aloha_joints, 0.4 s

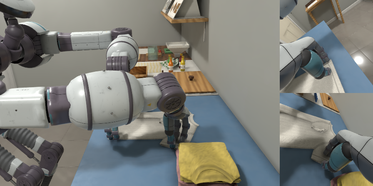R joints 124 45 -91 75 114 -61 -47, 881 -228 22, -1 -2 -100, 36 93 -2, 23, tips 21 36 153, 30 79 154, 6 80 154. L joints 126 21 -95 103 89 -49 1, 649 -196 21, -1 2 -100, -15 99 2, 21, tips 21 -37 153, 30 -79 155, 6 -79 154. Torso joints 280. Base. Camera 911 -921 479, -19 91 -37, 98 19 -5
[2.199, 0.363, -1.657, 1.794, 1.547, -0.863, 0.019, 0.18, 0.021, -0.037, 0.153, 0.030, -0.079, 0.155, 0.006, -0.079, 0.154, 2.158, 0.788, -1.588, 1.303, 1.996, -1.057, -0.812, 0.19, 0.021, 0.036, 0.153, 0.030, 0.079, 0.154, 0.006, 0.080, 0.154, 0.280, 0.000, 0.000, 0.000]

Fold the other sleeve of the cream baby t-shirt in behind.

[2.196, 0.380, -1.655, 1.806, 1.549, -0.865, 0.013, 0.07, 0.021, -0.043, 0.153, 0.030, -0.070, 0.155, 0.006, -0.071, 0.154, 2.156, 0.768, -1.588, 1.292, 1.987, -1.057, -0.803, 0.09, 0.021, 0.042, 0.153, 0.030, 0.072, 0.155, 0.006, 0.073, 0.154, 0.280, 0.000, 0.000, 0.000]
